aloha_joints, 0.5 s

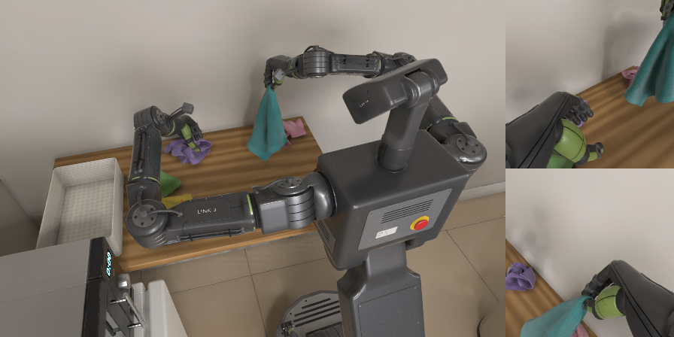R joints 101 7 -73 99 48 -87 74, 499 117 1235, 34 18 -93, 90 24 37, 1, tips 12 37 125, 21 53 126, 4 53 127, -13 47 122, -28 49 110. L joints 66 84 -53 97 112 -67 5, 453 374 1112, -11 -41 -91, -97 25 1, 47, tips 15 -16 124, 21 -78 125, 4 -77 125, -13 -78 122, -28 -80 109. Torso joints 466. Base. Camera -444 442 1863, 68 -19 -71, -29 -95 -3
[1.155, 1.459, -0.918, 1.698, 1.951, -1.162, 0.086, 0.49, 0.015, -0.016, 0.124, 0.021, -0.078, 0.125, 0.004, -0.077, 0.125, -0.013, -0.078, 0.122, -0.028, -0.080, 0.109, 1.762, 0.127, -1.271, 1.736, 0.832, -1.517, 1.296, 0.01, 0.012, 0.037, 0.125, 0.021, 0.053, 0.126, 0.004, 0.053, 0.127, -0.013, 0.047, 0.122, -0.028, 0.049, 0.110, 0.466, 0.000, 0.000, 0.000]

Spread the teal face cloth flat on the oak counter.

[1.128, 1.493, -0.926, 1.723, 1.985, -1.090, 0.139, 0.49, 0.015, -0.016, 0.124, 0.021, -0.078, 0.125, 0.004, -0.078, 0.125, -0.012, -0.078, 0.122, -0.028, -0.081, 0.109, 1.766, 0.093, -1.267, 1.698, 0.809, -1.612, 1.415, 0.00, 0.018, 0.062, 0.116, 0.020, 0.041, 0.121, 0.005, 0.043, 0.123, -0.013, 0.047, 0.122, -0.028, 0.049, 0.110, 0.466, 0.000, 0.000, 0.000]
